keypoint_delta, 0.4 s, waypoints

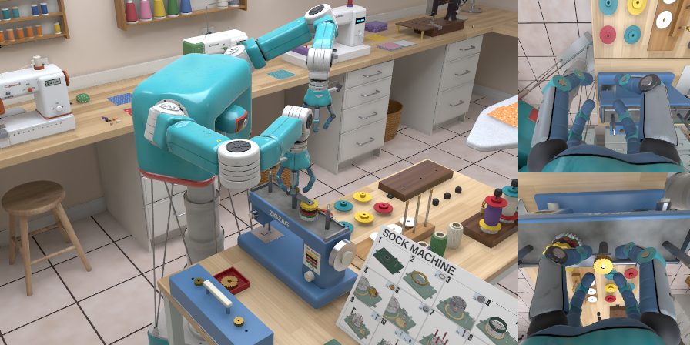R 102 782 1313, 1 100 0, 16 0 99, 43, tips 0 -28 123, 28 0 123, 0 28 123, -28 0 123. L 182 695 1557, 1 100 0, 99 -1 -14, 41, tips 0 27 123, 28 0 124, 0 -27 123, -28 0 123. Base. Camera 1058, 0 49 87, 100 0 0

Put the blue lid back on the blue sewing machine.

R490476485512500494487500505t500500500i500500500m500500500r500500500 L500500500505500499496500501t500501500i500500500m500500500r500500500 B500500500
